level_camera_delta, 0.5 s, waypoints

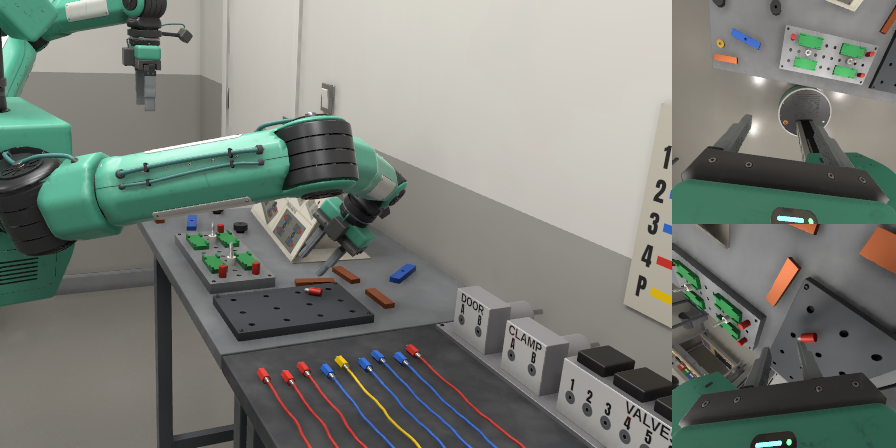R -16 466 1290, -56 81 15, 71 57 -41, 38. L -399 214 1541, 0 100 -1, 42 0 -91, 92. Base. Camera 549, 2 29 96, 100 -6 0

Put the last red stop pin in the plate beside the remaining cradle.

R508509493460556528500 L500500499500500500500 B500500500
